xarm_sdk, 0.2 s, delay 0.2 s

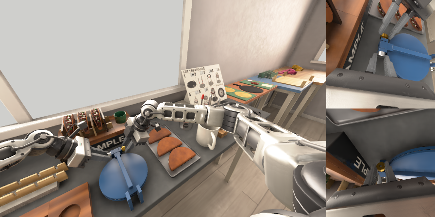R 505 -109 45, 22 48 -85, -96 -2 -27, 24. L 507 -24 39, -6 -71 -71, -99 -2 10, 20. Base. Head -32 30. Camera 115 -48 443, 73 -46 -50, -54 -84 0
right.set_servo_cartesian([505.0, -109.3, 45.1, -162.4, 27.5, -80.3])
right.set_gripper_position(184)
left.set_servo_cartesian([506.9, -24.2, 39.0, 171.9, -44.5, -83.1])
left.set_gripper_position(158)
base.move(0.0, 0.0, 0.0)
head.move(-32.4, 30.1)

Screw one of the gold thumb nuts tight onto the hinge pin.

right.set_servo_cartesian([508.9, -111.2, 43.9, -191.0, 27.8, -93.3])
right.set_gripper_position(110)
left.set_servo_cartesian([508.3, -24.3, 39.2, 205.4, -42.0, -106.1])
left.set_gripper_position(110)
